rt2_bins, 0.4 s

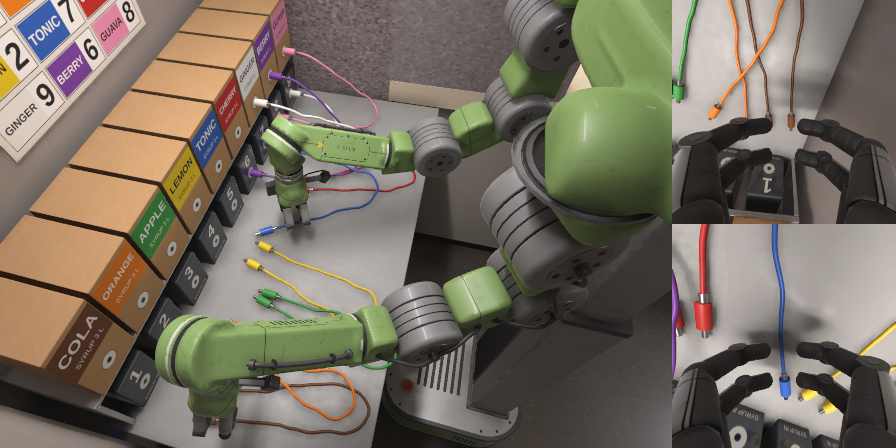R 512 -23 899, 6 3 -100, -54 84 0, 25, tips 18 -20 130, 18 20 130, -18 20 130, -18 -21 131. L 467 415 1001, 15 3 -99, -20 98 0, 24, tips 18 20 131, 18 -20 131, -18 -20 131, -18 20 131. Base. Camera 221 503 1721, 19 -53 -83, -96 -27 -4

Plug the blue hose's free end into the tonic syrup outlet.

0 150 141 116 129 126 133 205 128 128 128 128 128 128 128 128 128 128 128 128 128 128 128 128 128 128 206 128 128 128 128 128 128 128 128 128 128 128 128 128 128 128
